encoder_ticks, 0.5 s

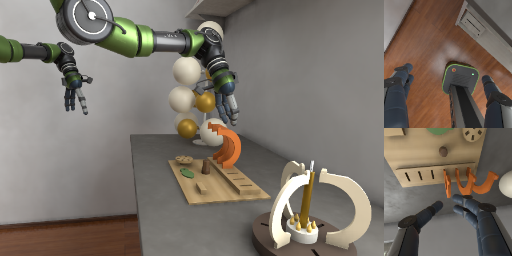R joints 3 17 77 -38 -90 -64, 626 -316 981, 35 -4 -94, 37 92 10, 18, tips 0 -18 146, 12 17 147, -12 17 147. L joints 30 -18 110 41 -102 71, 346 282 945, 11 -1 -99, 14 -99 2, 126, tips 0 75 145, 12 -74 147, -12 -74 147. Torso joints 814. Camera 44 -842 1098, 62 76 -19, 78 -63 5
2077,2246,2925,1613,1022,1321,18,0,-18,146,12,17,147,-12,17,147,2389,1847,3305,2516,887,2861,126,0,75,145,12,-74,147,-12,-74,147,814

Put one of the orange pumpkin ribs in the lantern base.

2071,2252,2896,1618,1037,1344,18,0,-18,146,12,16,147,-12,17,147,2389,1847,3305,2516,887,2861,126,0,75,145,12,-74,147,-12,-74,147,814
